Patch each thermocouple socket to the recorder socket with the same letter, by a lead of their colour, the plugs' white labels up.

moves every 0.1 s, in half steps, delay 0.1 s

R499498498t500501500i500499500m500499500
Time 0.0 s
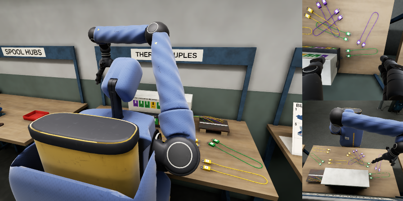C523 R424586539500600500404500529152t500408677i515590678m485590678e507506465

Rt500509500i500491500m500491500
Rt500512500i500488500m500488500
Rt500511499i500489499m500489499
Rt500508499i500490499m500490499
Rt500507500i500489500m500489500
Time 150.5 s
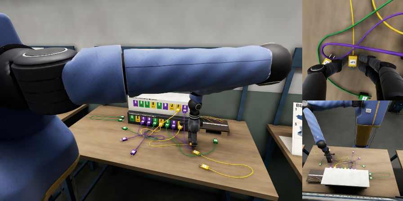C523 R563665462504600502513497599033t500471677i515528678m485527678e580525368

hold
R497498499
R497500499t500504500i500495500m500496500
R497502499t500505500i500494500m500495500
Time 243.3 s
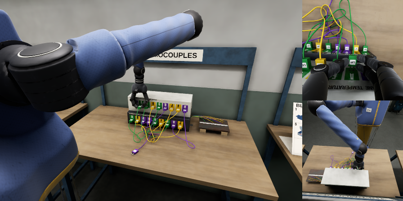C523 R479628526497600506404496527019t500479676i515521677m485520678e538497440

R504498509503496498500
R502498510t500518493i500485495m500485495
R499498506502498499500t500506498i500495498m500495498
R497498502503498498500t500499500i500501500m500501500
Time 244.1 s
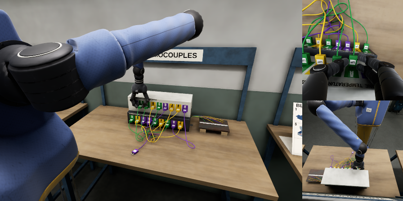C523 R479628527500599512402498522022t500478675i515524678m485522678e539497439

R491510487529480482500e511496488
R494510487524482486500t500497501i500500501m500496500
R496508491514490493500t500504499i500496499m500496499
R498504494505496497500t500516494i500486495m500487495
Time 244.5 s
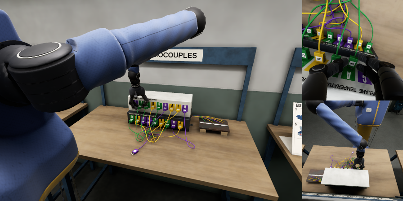C523 R478629526509595530401506509024t500477676i515525678m485521678e540495437

Rt500527488i500478491m500480491
Rt500528487i500477491m500478491
Rt500528487i500478492m500478491
R499498498
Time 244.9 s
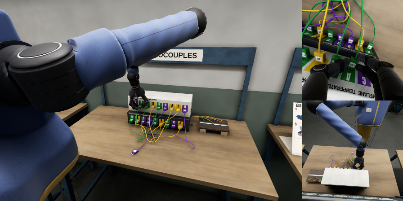C523 R478630526510594532401508507016t500480675i515519676m485519677e541495436

Rm500477491
hold
R498498497
hold
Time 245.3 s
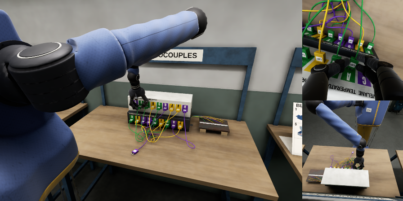C523 R479630526509594532401507507016t500481675i515519677m485519677e541495436

R499498498498498501500
R503494498490488502500
R507490500481480504500
R508490504485482503500
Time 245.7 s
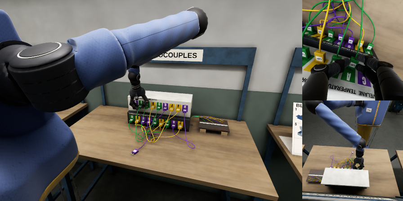C523 R479630526507595530400506503016t500481674i515519677m485519677e542495435

R507494510494490502500
R506496515500494500500
R505498518502496499500
R506498520t500524488m500476490
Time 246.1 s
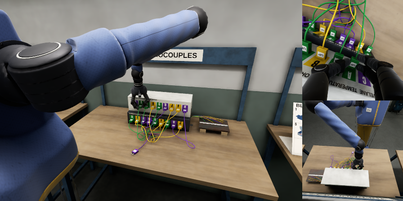C523 R480629526503597524400504494015t500482674i515520677m485520678e542494435

R506498520
R506498520502500499500
hold
Rt500523489i500479492m500477491
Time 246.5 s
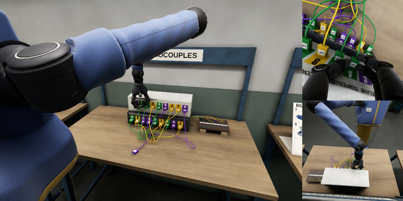C523 R481629528503597523400504492015t500483674i515521677m485520678e541495436

hold
hold
R502498510
R501498504t500520491i500482493m500480492
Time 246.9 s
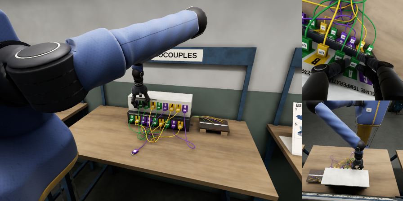C523 R481629528503597523400505493015t500483674i515521677m485520678e541495436

R500498500t500508497i500491497m500490496e501494497
R497498499t500496501i500501500m500501499e497498502
R497496499t500492502i500503501m500504500
R498490501t500491502i500504501
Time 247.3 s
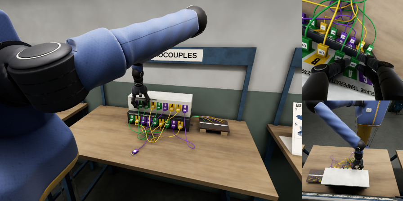C523 R480629528503597524400505493017t500482675i515521677m485521678e541494436

R497484499t500488503i500507502m500506501
R495478486500492500500t500487503i500507501
R491476470499480498500t500487502m500503500
R488474445497460499500t500488502i500501500
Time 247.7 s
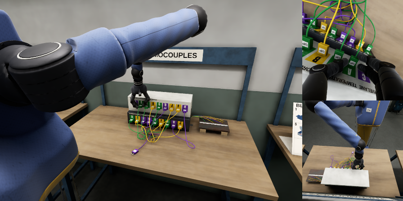C523 R479627527502597524401505490028t500476676i515527679m485526678e541493435

R482474422496442501500i500499500e533476453
R481476406493430500500t500498500e534472447
R478482398492422498500t500505499e533486450
R480496397491416497500t500506499e545516449
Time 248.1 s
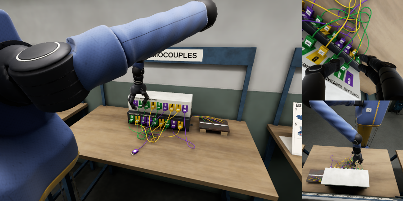C523 R477622512494598520411504454040t500465678i515528679m485527678e548487426

R486508395492410496500t500505499e538522459
R491522396491406494500
R493530398493406493500e524528478
R494540400493404493500t500501500e521536485
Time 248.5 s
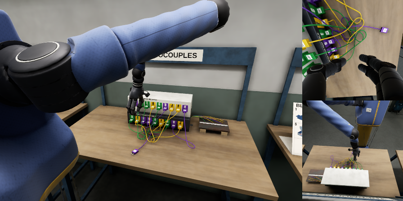C523 R474624491488599509456503410034t500471676i515528679m485527678e554488417

R498548402494408492500e512534496
R499552403496408491500e514548500
R497554405499412491500e517554496
R499558408499418491500e520568494
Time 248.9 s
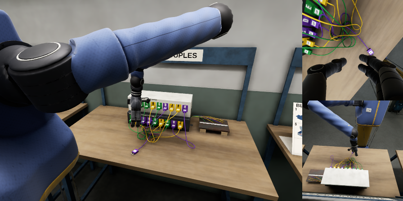C523 R474634470491600498523500403034t500471676i515528679m485527678e558496416

R500558412502426492500e515564494
R499558428501440494500
R497554443501452494500e510552498
R496544466501472497500e512558492
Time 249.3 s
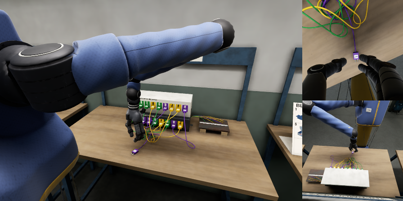C523 R474646452498600496569499428034t500472676i515528679m485527678e560508415

R498528487e513548486
R499514496e509528489
Re504508495
hold
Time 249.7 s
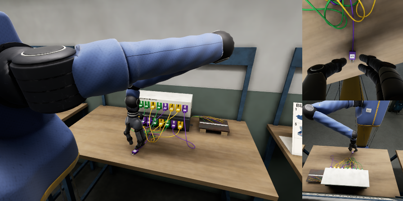C523 R474654447499600496578498437034t500472676i515528679m485527678e562517414

hold
R497514499
R500530500
R500540500
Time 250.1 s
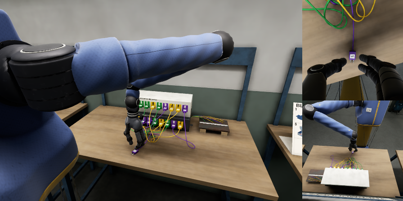C523 R474655448499600496578498437034t500472676i515528679m485527678e562518415

R499538503
R500532500
R499522498t500504500i500495499m500496500
R496514498i500494499m500495500
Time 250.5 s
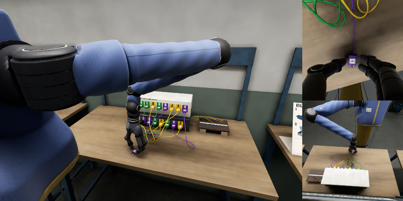C523 R475663448499600495578498437034t500472676i515528679m485527678e561524416

R496508498t500505500i500494500
R499504498t500504500i500495500m500495500
R501504497499498498500t500504500i500495500m500495500
Rt500505500
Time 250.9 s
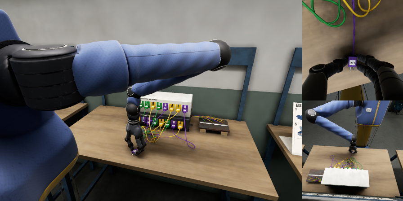C523 R475665448499600496578498437024t500476676i515522678m485522678e561525416

Rt500506499i500496499m500497499
Rt500517493i500488495m500488495
Rt500527487i500480491m500480491
Rt500526488i500481492m500481492
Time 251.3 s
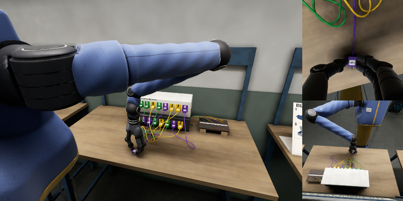C523 R474665448499600496578498438020t500477676i515520678m485520678e561525416

Ri500481492m500481492
Rt500527488i500479492m500479492
R498492497
R499480498499504498500
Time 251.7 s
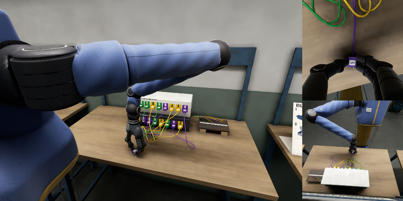C523 R475665448499600496578498438019t500478676i515519677m485519677e561525416

R497456502500520500500
R497434507500538500500e511462480
R494418519500556500500t500525489i500480492m500480492e509454482
R490414534498570501500e504454488
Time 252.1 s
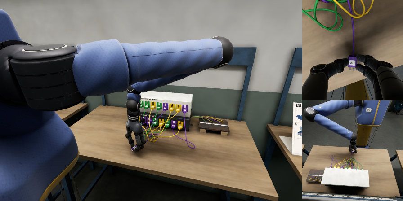C523 R475657449499600496569498427019t500478676i515519677m485520677e562520414

R488416552498580501500e498458497
R487424565500586500500e491464508
R485438574500592500500e487474516
R484444579500596500500e485480520
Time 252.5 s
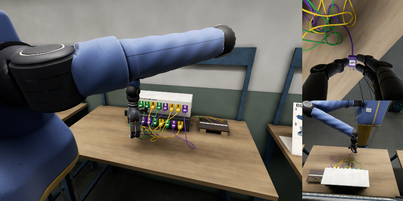C523 R473641459497600498520498402019t500478676i515519677m485520677e561511414

R482454583500598500500e481488528
R481456589501600502500e476490532
R481460589503600501500e472494537
R481462589502600499500e468498542
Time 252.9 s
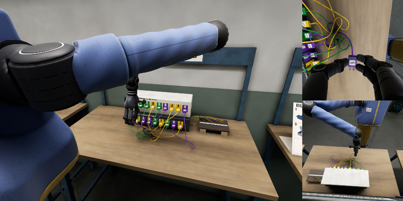C523 R470631477496600500451498413019t500478676i515519677m485520677e557507421

R481462589502596499500e464478542
R482468590502592499500e454460546
R483470592502588499500e452472550
R487478594502584499500e453498552
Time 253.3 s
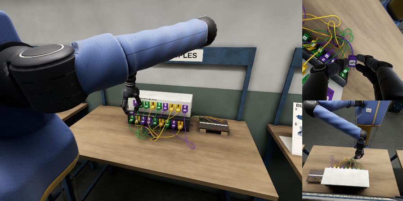C523 R467624496498600503406499465019t500478676i515519677m485520677e548502431

R491494596502576499500e449496553
R498508592502564499500e445488550
R501518579502544499500e455496541
R504524563503522501500
